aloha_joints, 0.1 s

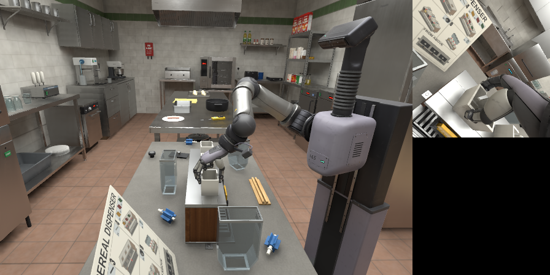R joints 125 22 60 98 -98 -72 94, 547 -29 199, -1 -2 -100, 94 -34 0, 48, tips 13 10 105, 20 70 105, 6 70 105, -8 36 47. Torso joints 735. Base. Camera 807 558 563, -36 -87 -33, -93 38 2
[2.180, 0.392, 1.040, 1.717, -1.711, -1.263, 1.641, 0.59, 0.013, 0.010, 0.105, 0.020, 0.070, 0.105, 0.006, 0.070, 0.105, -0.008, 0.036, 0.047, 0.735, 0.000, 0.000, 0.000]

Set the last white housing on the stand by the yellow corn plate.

[2.179, 0.389, 1.040, 1.715, -1.710, -1.263, 1.641, 0.43, 0.013, 0.014, 0.104, 0.019, 0.068, 0.105, 0.006, 0.068, 0.105, -0.008, 0.035, 0.048, 0.735, 0.000, 0.000, 0.000]
